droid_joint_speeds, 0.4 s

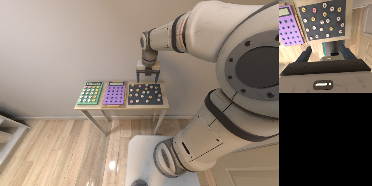R joints -19 -2 119 0 62 20, 414 122 215, 0 0 -100, -2 -100 0, 90. Torso joints 404. Camera -2 153 628, 62 2 -79, 3 -100 0

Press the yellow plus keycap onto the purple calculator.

[0.17, 0.42, 0.30, 0.00, -0.71, 0.12, 0.71, 0.000]
